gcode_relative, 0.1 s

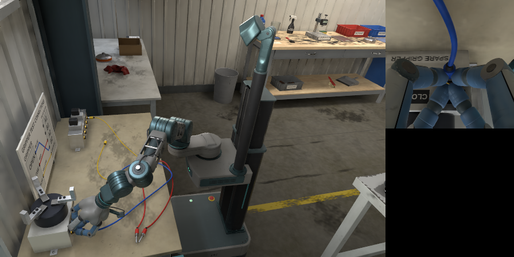R 656 429 68, 65 1 -76, 53 72 45, 4, tips 0 -16 154, 16 0 154, 0 7 151, -9 0 152. Base. Camera 417 1074 928, -20 -80 -56, -98 19 7

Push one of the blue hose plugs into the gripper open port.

G91 G1 X-1.8 Y-0.2 Z-0.3 A0.0 B0.0 C0.0 S0.0
